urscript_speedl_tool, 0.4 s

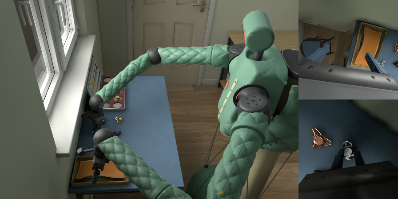R -302 1202 1185, -9 99 -10, -72 0 69, 30. L -217 1005 739, -26 97 -1, -5 0 100, 110. Base. Camera 1217, 1 63 78, 100 -2 0

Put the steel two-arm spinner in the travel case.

speedl(in_tool([0.002, 0.000, -0.023, 0.00, 0.00, 0.00]), a=5) # right
rq_move(208) # right
speedl(in_tool([0.000, 0.000, 0.000, 0.00, 0.00, 0.00]), a=5) # left
rq_move(0) # left
set_base([0.000, 0.000, 0.000])
